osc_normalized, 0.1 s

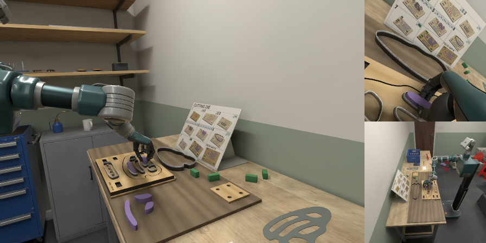R 547 37 62, 2 -2 -100, 98 -20 2, 14, tips 14 32 124, 23 61 125, 6 62 125, -10 43 56, -22 42 51. Base. Camera 244 -917 416, 46 87 -19, 88 -48 -5

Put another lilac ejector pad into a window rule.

[-0.002, -0.003, -0.002, 0.000, 0.000, 0.000, 0.67, 0.000, 0.000, 0.000, 0.001, 0.006, 0.000, 0.000, 0.000, 0.000, 0.000, 0.000, 0.000, 0.000, 0.000, 0.000, 0.000, 0.000, 0.000]
